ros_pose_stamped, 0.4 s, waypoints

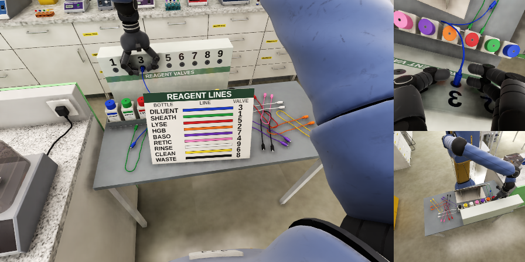R 915 28 1031, -2 0 -100, -9 100 0, 32, tips 0 -29 158, 15 26 160, -15 26 160. Base. Camera 131 -21 1508, 62 -16 -77, -25 -97 0
pose: {position: {x: 0.9146, y: 0.0279, z: 1.0313}, orientation: {x: 0.045, y: -0.999, z: -0.001, w: 0.009}}
gripper: {position: 0.0325}
thumb: {thumb_x: 0.0000, thumb_y: -0.0293, thumb_z: 0.1577}
index: {index_x: 0.0152, index_y: 0.0256, index_z: 0.1602}
middle: {middle_x: -0.0152, middle_y: 0.0257, middle_z: 0.1603}
base: {forward: 0.0000, left: 0.0000, turn_left: 0.000}

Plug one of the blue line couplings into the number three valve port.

pose: {position: {x: 0.8919, y: 0.0278, z: 1.0496}, orientation: {x: 0.057, y: -0.998, z: -0.004, w: 0.019}}
gripper: {position: 0.0318}
thumb: {thumb_x: 0.0000, thumb_y: -0.0282, thumb_z: 0.1585}
index: {index_x: 0.0152, index_y: 0.0261, index_z: 0.1604}
middle: {middle_x: -0.0152, middle_y: 0.0262, middle_z: 0.1605}
base: {forward: 0.0002, left: 0.0000, turn_left: 0.000}
